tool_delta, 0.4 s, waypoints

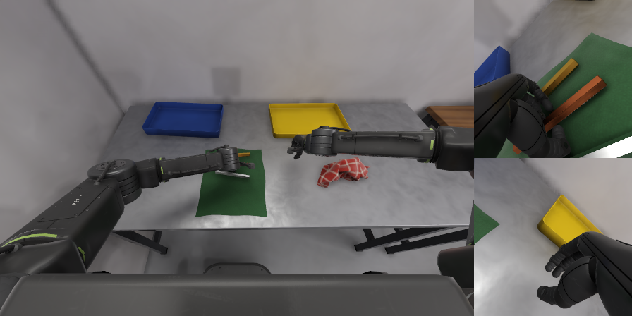R 221 531 400, -1 100 0, 3 0 100, 21, tips 12 23 105, 18 56 105, 3 56 106, -11 57 103, -24 58 92. L -13 619 406, 0 100 0, -3 0 -100, 14, tips 14 -21 90, 14 -58 92, 6 -36 62, -8 -34 55, -18 -33 49. Base. Head 0 54. Camera 1479, 0 81 58, 100 0 0

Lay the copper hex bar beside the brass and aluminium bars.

R501500500500500500500t500500500i500500500m500500500r500500500l500500500 L498500501500500500499t500501500i500501500m500500500r500500500l500500501 B500500500
